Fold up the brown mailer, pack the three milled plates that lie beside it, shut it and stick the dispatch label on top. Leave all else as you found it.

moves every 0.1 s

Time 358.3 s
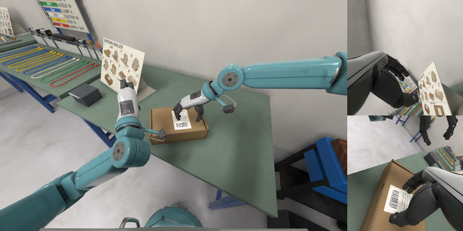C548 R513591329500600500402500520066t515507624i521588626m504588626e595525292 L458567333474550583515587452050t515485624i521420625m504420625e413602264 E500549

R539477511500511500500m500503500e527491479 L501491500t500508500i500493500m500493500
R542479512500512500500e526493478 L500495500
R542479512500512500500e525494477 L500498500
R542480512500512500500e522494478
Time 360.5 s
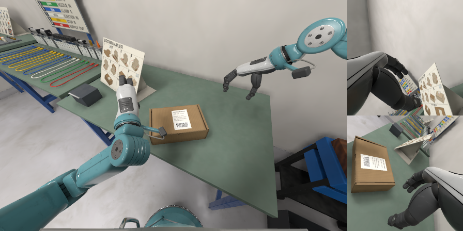C548 R557569341500600500420500560070t515504624i521589625m504590626e617520269 L458564333474550583515587452060t515491624i521416625m504416625e414601265 E500549

hold
hold
hold
hold
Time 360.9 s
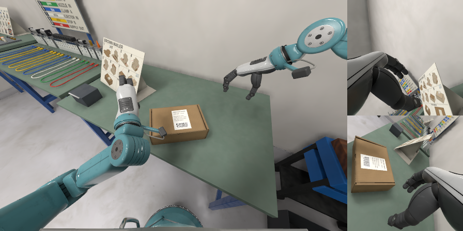C548 R557569341500600500420500560070t515504624i521589625m504590626e617520269 L458564333474550583515587452060t515491624i521416625m504416625e414601265 E500549

done
